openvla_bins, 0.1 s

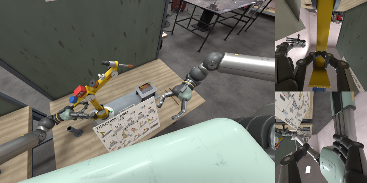R 142 93 482, -64 77 -1, 70 58 -42, 66, tips 0 -43 145, 23 41 147, 0 41 147, -23 41 146. L -331 83 640, 86 -46 22, -50 -72 48, 0, tips 0 9 144, 23 -90 139, 0 -6 146, -23 -91 138. Base. Camera 835, 0 -56 -83

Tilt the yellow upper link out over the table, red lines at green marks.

128 128 128 128 128 128 134 128 128 128 128 128 128 128 128 128 128 128 128 133 126 129 126 128 128 0 128 128 128 128 128 128 128 128 128 128 128 128 128 128 128
